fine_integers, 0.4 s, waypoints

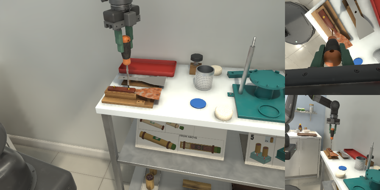R 529 -120 218, 0 1 -100, 94 -34 0, 31. Base. Camera -61 -446 492, 74 34 -58, 39 -92 -5
52887,-11973,21823,-25643,-18075,-101,3087,0,0,0

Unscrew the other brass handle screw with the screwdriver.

53178,-11947,21672,-14788,-27753,30,0,51,-18,-1
